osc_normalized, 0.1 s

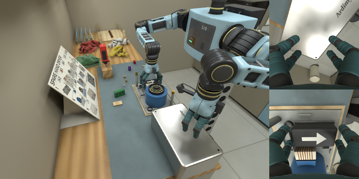R 368 -27 916, -1 0 -100, -100 1 1, 99, tips 19 -58 131, 19 58 132, -19 57 131, -19 -57 132. L 383 417 1042, 0 0 -100, -87 -49 0, 58, tips 18 37 131, 19 -37 131, -19 -37 131, -19 37 131. Base. Camera 655 659 1440, -20 -76 -62, -96 28 -3

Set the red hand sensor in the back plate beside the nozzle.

[0.000, 0.000, 0.036, 0.000, 0.000, 0.000, -0.77, 0.000, 0.000, 0.000, 0.000, 0.000, 0.000, 0.000, 0.000, 0.000, 0.000, 0.000, 0.000, 0.000, 0.000, 0.000, 0.000, 0.000, 0.000, -0.04, 0.000, 0.000, 0.000, 0.000, 0.000, 0.000, 0.000, 0.000, 0.000, 0.000, 0.000, 0.000, 0.000, 0.000, 0.000]
